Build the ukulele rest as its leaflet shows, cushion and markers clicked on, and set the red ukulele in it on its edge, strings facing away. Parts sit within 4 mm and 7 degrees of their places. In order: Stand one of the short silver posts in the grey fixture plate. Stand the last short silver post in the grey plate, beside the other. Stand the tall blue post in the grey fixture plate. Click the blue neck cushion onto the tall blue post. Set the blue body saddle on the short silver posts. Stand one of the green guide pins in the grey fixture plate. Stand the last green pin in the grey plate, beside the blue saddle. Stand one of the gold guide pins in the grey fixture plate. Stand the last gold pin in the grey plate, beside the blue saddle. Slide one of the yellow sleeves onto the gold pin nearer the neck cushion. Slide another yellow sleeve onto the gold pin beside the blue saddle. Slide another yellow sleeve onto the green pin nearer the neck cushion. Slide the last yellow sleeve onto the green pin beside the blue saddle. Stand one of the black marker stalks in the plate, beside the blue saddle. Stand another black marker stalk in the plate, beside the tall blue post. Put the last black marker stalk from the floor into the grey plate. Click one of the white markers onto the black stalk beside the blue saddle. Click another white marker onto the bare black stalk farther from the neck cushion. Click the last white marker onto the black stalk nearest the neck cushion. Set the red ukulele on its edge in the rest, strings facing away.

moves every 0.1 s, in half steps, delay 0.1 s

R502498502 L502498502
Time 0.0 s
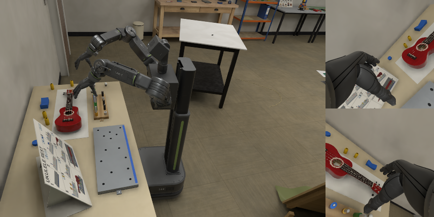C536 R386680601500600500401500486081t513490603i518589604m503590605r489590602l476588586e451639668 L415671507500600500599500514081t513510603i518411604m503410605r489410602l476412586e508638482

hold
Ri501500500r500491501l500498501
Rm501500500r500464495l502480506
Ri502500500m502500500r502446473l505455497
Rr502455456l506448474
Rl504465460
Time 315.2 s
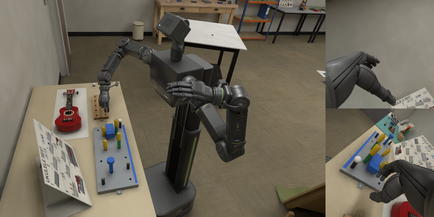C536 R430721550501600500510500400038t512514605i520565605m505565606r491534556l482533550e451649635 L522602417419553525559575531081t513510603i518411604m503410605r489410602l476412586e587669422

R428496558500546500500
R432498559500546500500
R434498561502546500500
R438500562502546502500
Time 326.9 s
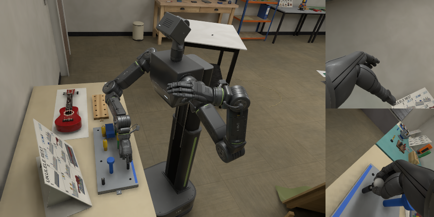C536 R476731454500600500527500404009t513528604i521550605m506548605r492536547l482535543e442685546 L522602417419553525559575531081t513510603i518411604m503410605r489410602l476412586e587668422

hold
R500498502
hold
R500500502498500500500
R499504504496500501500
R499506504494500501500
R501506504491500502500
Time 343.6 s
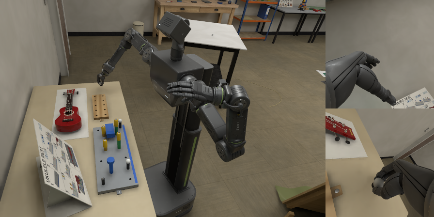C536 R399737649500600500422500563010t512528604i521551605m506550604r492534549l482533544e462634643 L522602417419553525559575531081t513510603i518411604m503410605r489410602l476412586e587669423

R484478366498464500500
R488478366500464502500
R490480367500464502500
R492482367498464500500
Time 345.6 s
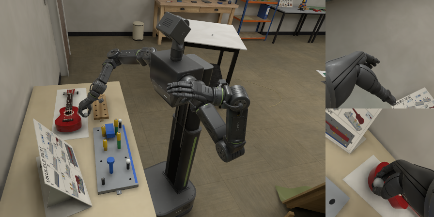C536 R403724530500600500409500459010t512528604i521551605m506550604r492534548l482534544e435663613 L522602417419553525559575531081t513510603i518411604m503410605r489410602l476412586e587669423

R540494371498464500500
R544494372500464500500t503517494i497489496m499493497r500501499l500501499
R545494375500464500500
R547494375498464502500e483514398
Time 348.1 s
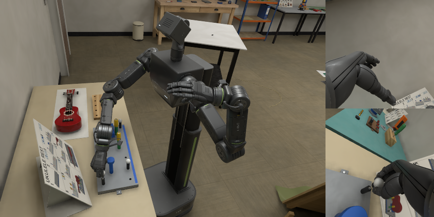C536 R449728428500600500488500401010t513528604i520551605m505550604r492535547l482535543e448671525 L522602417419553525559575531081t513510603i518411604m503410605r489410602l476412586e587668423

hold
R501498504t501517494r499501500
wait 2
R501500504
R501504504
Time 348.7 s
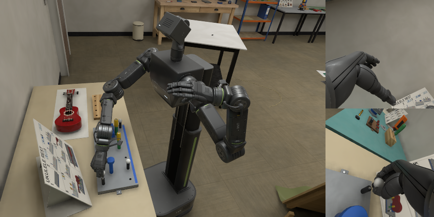C536 R449728428500600500488500401010t512528604i520551605m505550604r491536547l482535543e448671526 L522602417419553525559575531081t513510603i518411604m503410605r489410602l476412586e587668423

R499508504498500498500
R499510504497500497500
R499510504
R499510504496500499500
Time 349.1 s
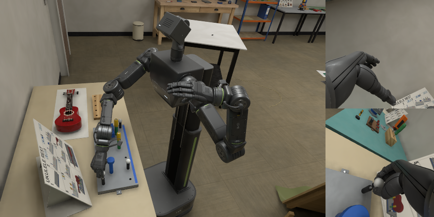C536 R449730428501600499488499401010t512528604i520551605m505550604r491536547l482535543e448672526 L522602417419553525559575531081t513510603i518411604m503410605r489410602l476412586e587668423

R499510504496500499500
R501510504
R501510504496500499500
R501510504
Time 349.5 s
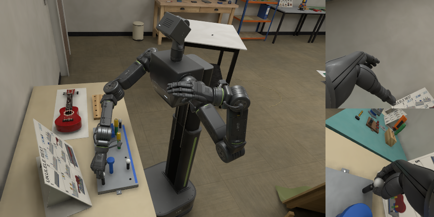C536 R448732428501600497488497401010t512528604i520551605m505550604r491536547l482535543e448673527 L522602417419553525559575531081t513510603i518411604m503410605r489410602l476412586e587668423

R502510502
R502508502
R502508502
R499510504
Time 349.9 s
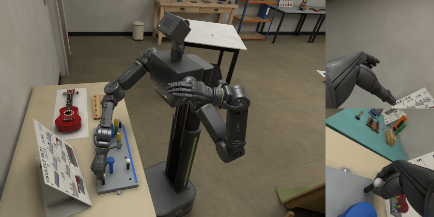C536 R449734428502600496488496401010t512528604i520551605m505550604r491536547l482535543e449675527 L522602417419553525559575531081t513510603i518411604m503410605r489410602l476412586e587668423

R499510504
hold
hold
R502498502
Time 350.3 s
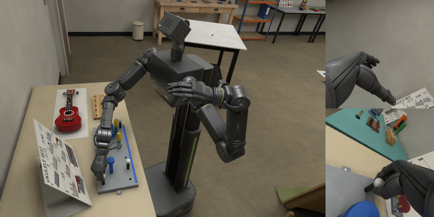C536 R448735428502600496488496401010t512528604i520551605m505550604r491536547l482535543e450675527 L522602417419553525559575531081t513510603i518411604m503410605r489410602l476412586e587668423

hold
hold
hold
hold
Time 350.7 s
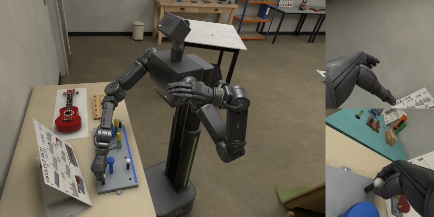C536 R448735428502600496488496401010t512528604i520551605m505550604r491536547l482535543e450675526 L522602417419553526559575531081t513510603i518411604m503410605r489410602l476412586e587668423

hold
Rt501508498i499494498m500497499
R501498504t501500500i500499500m500499500
Rt500499500i500501500m500501500
Rt500499500i500502500m500502500
R502498502t500499500i500502500m500503500
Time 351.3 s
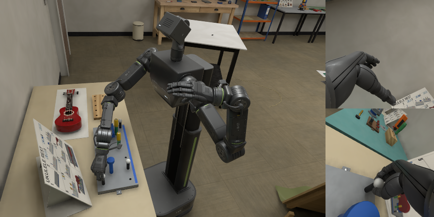C536 R448735428502600496488496401013t512526604i520552605m505550605r491536547l482535543e449675527 L522602417419553525559575531081t513510603i518411604m503410605r489410602l476412586e587668423

Rt500498500i500503500m500503500
Rt500493500i500507500m500508500r500498502l500499503
Ri500506500r500498503
Rr500499506l500498505
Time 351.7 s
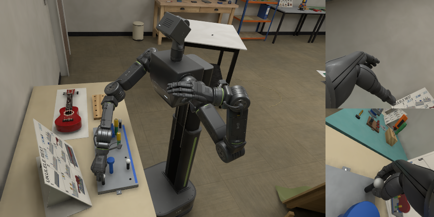C536 R448735428502600496488496401019t512523604i520556605m505555605r491536547l482535543e449675527 L522602417419553525559575531081t513510603i518411604m503410605r489410602l476412586e587668423

Rt501498500r500499505l500500503
Rl500500503
Rr500499502l501500501
Rr500500502l501500501
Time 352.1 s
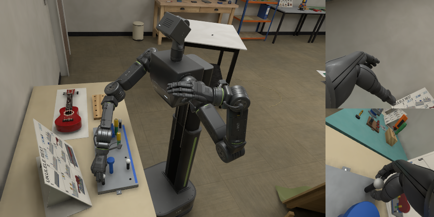C536 R448735428502600496488496401029t513519604i520560605m505560605r491533554l481533548e449675527 L522602417419553525559575531081t513510603i518411604m503410605r489410602l476412586e587668423

R501496504l501500501
hold
R499494504l500500501
R501486504502500500500
R501472504504500501500
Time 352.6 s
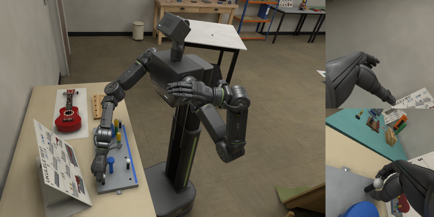C536 R448735428502600496488496401029t513519604i520560605m505560605r491534555l482533549e449675527 L522602417419553525559575531081t513510603i518411604m503410605r489410602l476412586e587668423

R503462505506500501500l500499501
R503460503506500501500
R503470503506500501500
hold
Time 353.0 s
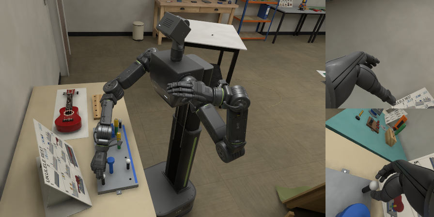C536 R449729429501600499488499401029t513519604i520560605m505560605r491534555l482533550e448672526 L522602417419553525559575531081t513510603i518411604m503410605r489410602l476412586e587668423

R501492504
hold
hold
hold
Rt500505500i500495500m500496500
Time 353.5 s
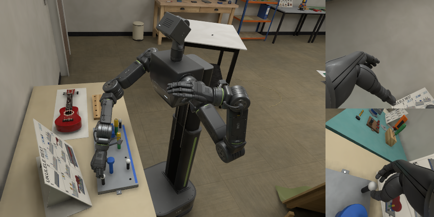C536 R449728429501600500488500401029t513519604i520560605m505560605r491534555l482532550e447671526 L522602417419553525559575531081t513510603i518411604m503410605r489410602l476412586e587668423

hold
Ri500494500m500496500
Rt500504500i500494500m500496500
Rt500503500i500494500m500496500
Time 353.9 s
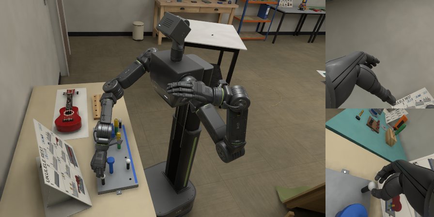C536 R449728429501600500488500401020t513523604i520555606m505556605r491534555l482532550e447671526 L522602417419553525559575531081t513510603i518411604m503410605r489410602l476412586e587668423

Rt500503500i500494500m500496500
Rt500504500i500495499m500496500
Rt500504500m500496500
Rt500504500i500498500m500496500
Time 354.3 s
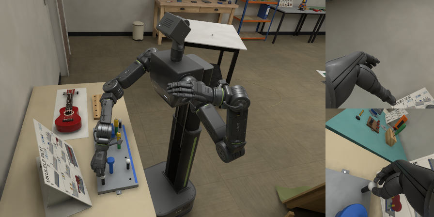C536 R449728429501600500488500401010t513527604i520548605m505551605r491534555l482532550e447671526 L522602417419553525559575531081t513510603i518411604m503410605r489410602l476412586e587668423

Rt500504500m500496500
Rt501509497i499496499m500496498r500500499l501500499
Rt500501500i500499500m500499500r501500500l501500500
R502500502t500506498i499496499m500497499l501500499
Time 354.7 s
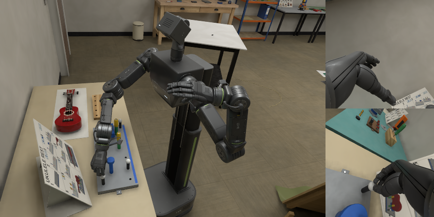C536 R449728429501600500488500401000t513534603i520545605m505546604r491534555l482532550e447671526 L522602417419553525559575531081t513510603i518411604m503410605r489410602l476412586e587668423

R502504502t501514494i499493497m500493497r500500498l500500498
R502506502t500499500i500500499m500501500r499500500l500501500
R502508502t499496502i500503501m500502502l500500501
R502508502i500503501m500503502r500500501
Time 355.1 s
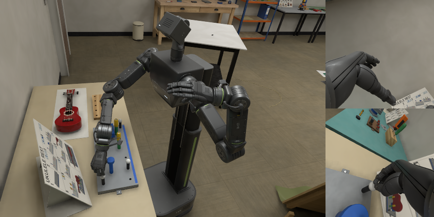C536 R449729429501600500488500401000t513536602i520544604m505545604r491534554l482533549e448671526 L522602417419553525559575531081t513510603i518411604m503410605r489410602l476412586e587668423

R499508504
R499512504
R499516504m500503502
R501518504i501502501
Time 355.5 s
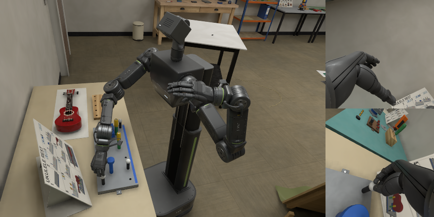C536 R449729429500600500488500401000t512532605i520545605m505544604r492534555l482532550e448672526 L523602417419553525559575531081t513510603i518411604m503410605r489410602l476412586e587668423

R500500502500500500500m501504503
R499498504i501503501m501505503
Rm501506503
hold
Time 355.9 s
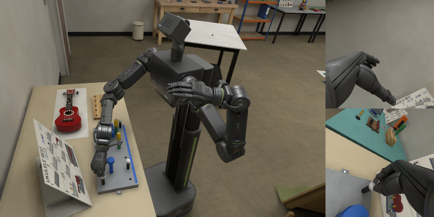C536 R449729428501600500488500401001t512532605i520547606m505545604r492534555l482532550e448672526 L522602417419553526559575531081t513510603i518411604m503410605r489410602l476412586e587669423

Ri499499500m500506503
hold
Rt500499500m500505503
R501488506t500494500i500506500m500511502
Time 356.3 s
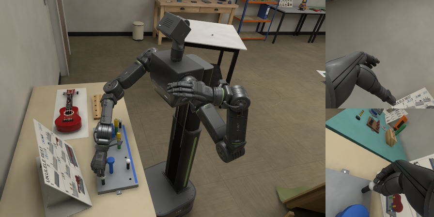C536 R449729429500600500488500401002t512532605i520547606m505547605r492534555l482532550e448672526 L522602417419553525559575531081t513510603i518411604m503410605r489410602l476412586e587668423

R500468508t500488500i500512500m500519502
R497446524500494500500t500484500i500516500m500522499
R495432550500486500500t500482500i500518500
R493434582500478502500t500486500i500514500
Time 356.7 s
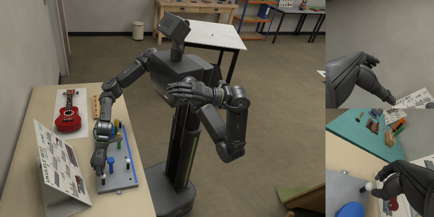C536 R449723431500600500490500401030t512520605i520559606m505566606r492534555l482532550e445671528 L522602416419553526559575531081t513510603i518411604m503410605r489410602l476412586e587668423

R487444608500472502500
R486460624500466500500e433484611
R484470632500464500500e442484618
R486480634500462500500m500499500e451482623
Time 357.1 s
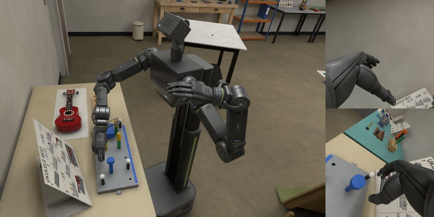C536 R446714449499600498507498400049t512509605i520571606m505571605r492534555l482532550e433668544 L522602417419553526559575531081t513510603i518411604m503410605r489410602l476412586e587668423

R486486634500462500500
R485490636500462500500
R485494636500462498500
R485498636498462498500
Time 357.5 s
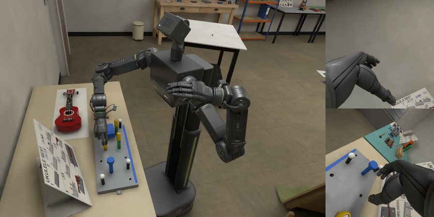C536 R443711472498600497529498404050t512508605i520571606m505570605r492534555l482532550e426665566 L522602417419553526559575531081t513510603i518411604m503410605r489410602l476412586e587669423

R484500632498464498500
R487502620498468498500
R488502604500472498500
R491502580500476498500
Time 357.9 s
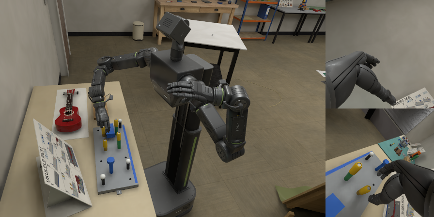C536 R440711493499600495548496412050t512508605i520571606m505570605r492534555l482532550e426664587 L522602417419553526559575531081t513510603i518411604m503410605r489410602l476412586e587669423

R494502558500482500500
R496502536
R500502520
hold
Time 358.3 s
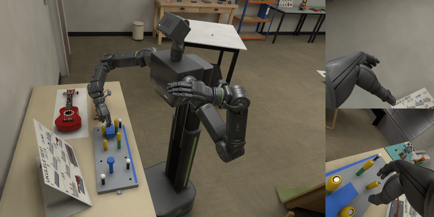C536 R439712503500600495556496417050t512508605i520571606m505570605r492534555l482532550e428663596 L522602417419553526559575531081t513510603i518411604m503410605r489410602l476412586e587669423

R501500504
hold
hold
hold
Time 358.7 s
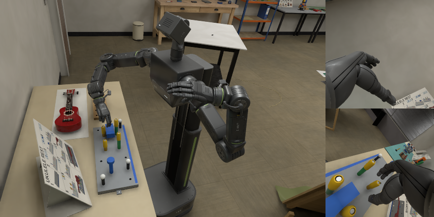C536 R439712503500600495556496418050t512508605i520571606m505570605r492534555l482532550e428663597 L522602417419553525559575531081t513510603i518411604m503410605r489410602l476412586e587669423

hold
hold
R502492502e497488497 L501492504e500494500
R502480502e497476497 L501480504e500482500
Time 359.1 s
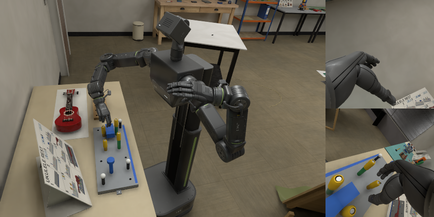C536 R439712503500600495556496418050t512508605i520571606m505570605r492534555l482532550e428663597 L522602417419553525559575531081t513510603i518411604m503410605r489410602l476412586e587669423

R500464502e498462498 L501464504e500464500
R500448502e498452498 L502448502e500450498
R502438502e498448498 L502438502e501440496
R502442502e498448498 L501440504e501442496
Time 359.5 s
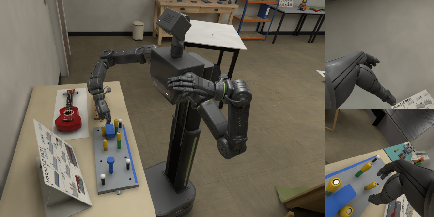C536 R439705503500600495556496418050t512508605i520571606m505570605r492534555l482532550e427657597 L522595417419553525559575531081t513510603i518411604m503410605r489410602l476412586e587663422

R502446502e500452498 L501446504e500448498
R501452504e500452498 L501450504e500452500
R501450504e500452498 L501450504e500450500
R502452502e500452498 L501452504e500452500
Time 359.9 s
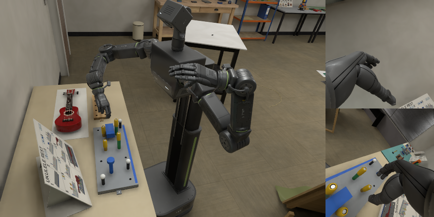C536 R439696503500600495556496418050t512508605i520571606m505570605r492534555l482532550e427648597 L522586417419553525559575531081t513510603i518411604m503410605r489410602l476412586e587653422

R502452502e500452498 L501452504e500454502
R502450502e500450498 L502450502e500452502
R502452502e500450498 L502452502e500454502
R500464502e501456496 L502462502e499464504
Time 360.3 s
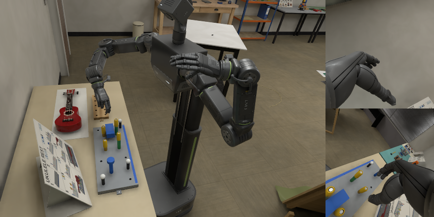C536 R439687503500600495556496418050t512508605i520571606m505570605r492534555l482532550e427639597 L522577417419553525559575531081t513510603i518411604m503410605r489410602l476412586e587645422

R500480502
L501492504
hold
hold
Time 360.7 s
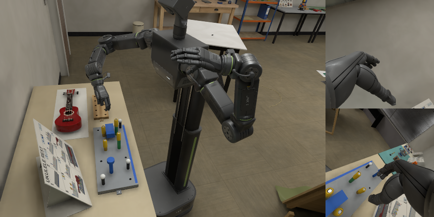C536 R439684503500600495556496418050t512508605i520571606m505570605r492534555l482532550e428633597 L522574417419553525559575531081t513510603i518411604m503410605r489410602l476412586e587640423

hold
hold
B500495503
B499487510
B499477517
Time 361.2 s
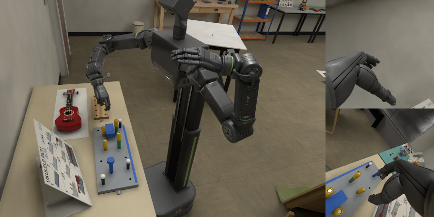C536 R439683503500600495557496418050t512508605i520571606m505570605r492534555l482532550e427633597 L523574417419553525559575531081t513510603i518411604m503410605r489410602l476412586e587640423

B499468523
B499460529
B499452534
B500446539
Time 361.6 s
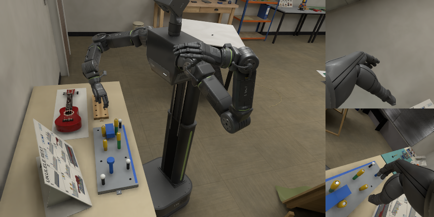C536 R434684509500600495563496422050t512508605i520571606m505570605r492534555l482532550e417633601 L524574430417553519556575535081t513510603i518411604m503410605r489410602l476412586e588640438

B500441543
B499437546
B499433548
B500432549
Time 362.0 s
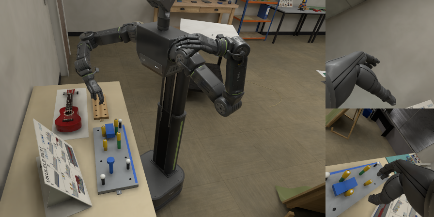C536 R425684517501600495573496431050t512508605i520571606m505570605r492534555l482532550e397633606 L525574450416553508551575543081t513510603i518411604m503410605r489410602l476412586e588640466

B500432549
B500434548
B500436547
R502500500 B500440544
